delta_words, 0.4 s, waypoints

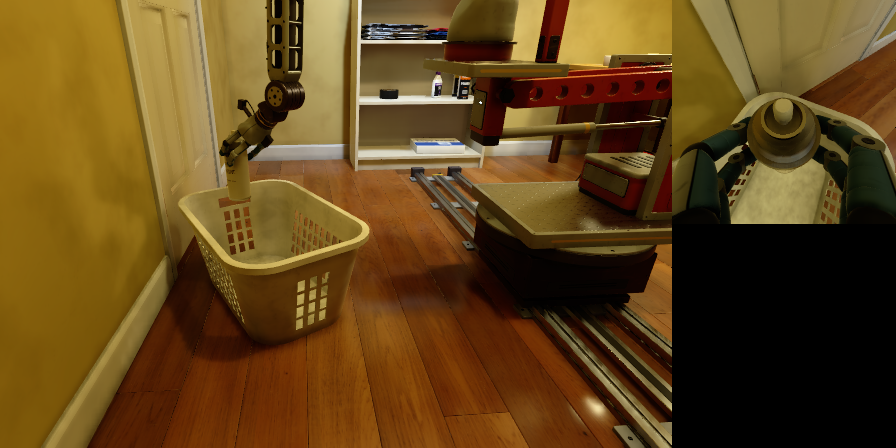R -285 286 1134, -63 68 37, 50 0 86, 57, tips 19 -36 146, 18 37 146, -18 36 146, -18 -36 146. Camera 704, 0 41 91, 100 0 0

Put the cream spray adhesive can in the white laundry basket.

R down 8 away 1 tipaway 0 close 14t500524494i500464489m500464489r500535489
